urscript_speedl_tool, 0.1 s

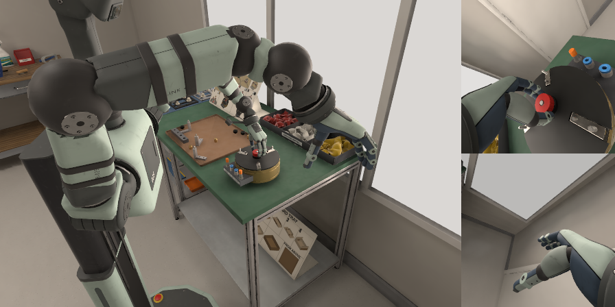R 165 304 426, 0 100 0, 100 0 6, 81, tips 13 -10 103, 18 89 104, 3 89 105, -11 90 102. L 61 658 1022, 0 100 0, -54 0 84, 36, tips 13 -15 105, 21 -63 106, 5 -64 106, -9 -36 47. Base. Camera 762, -4 54 84, 100 7 0

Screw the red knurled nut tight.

speedl(in_tool([0.000, 0.000, 0.000, 0.00, 0.00, 0.00]), a=5) # right
rq_move(0) # right
set_thumb([0.000, 0.000, 0.000]) # right
set_index([0.000, 0.000, 0.000]) # right
set_middle([0.000, 0.000, 0.000]) # right
set_ring([0.000, 0.000, 0.000]) # right
speedl(in_tool([-0.005, 0.002, 0.001, 0.00, 0.01, -2.05]), a=5) # left
rq_move(102) # left
set_thumb([0.000, 0.000, 0.000]) # left
set_index([0.000, 0.000, 0.000]) # left
set_middle([0.000, 0.000, 0.000]) # left
set_ring([0.010, 0.010, 0.010]) # left
set_base([0.000, 0.000, 0.00])
